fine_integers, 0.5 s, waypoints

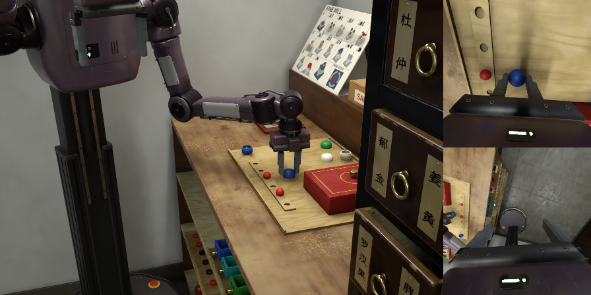R 523 -125 1341, 0 0 -100, 0 -100 0, 110. L 441 426 895, 0 -1 -100, 41 91 -1, 38. Base. Camera 1365 -494 1521, -74 54 -39, 60 80 -4
52287,-12539,134127,31400,-3,-31,11000,44090,42571,89453,6667,30696,-94,3756,0,0,0

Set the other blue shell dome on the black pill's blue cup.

52252,-12546,134135,31405,0,-21,11000,26677,44214,94142,6661,30692,-77,3482,16,2,-3
